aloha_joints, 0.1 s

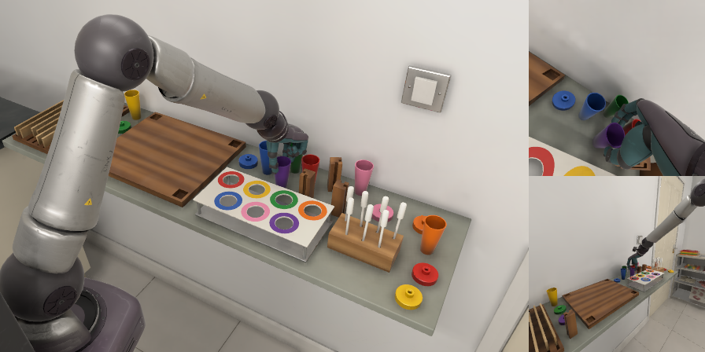R joints 30 34 1 93 17 17 -23, 586 -259 83, 0 0 -100, 93 -36 0, 41, tips 15 17 125, 24 73 125, 6 74 125, -10 40 66, -21 39 59. Torso joints 696. Base. Camera -289 -422 762, 76 18 -63, 23 -97 -1
[0.520, 0.591, 0.009, 1.627, 0.300, 0.293, -0.403, 0.43, 0.015, 0.017, 0.125, 0.024, 0.073, 0.125, 0.006, 0.074, 0.125, -0.010, 0.040, 0.066, -0.021, 0.039, 0.059, 0.696, 0.000, 0.000, 0.000]

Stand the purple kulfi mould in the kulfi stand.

[0.518, 0.579, 0.004, 1.624, 0.297, 0.309, -0.399, 0.24, 0.015, 0.022, 0.125, 0.024, 0.068, 0.125, 0.006, 0.069, 0.125, -0.010, 0.040, 0.067, -0.021, 0.039, 0.060, 0.696, 0.000, 0.000, 0.000]
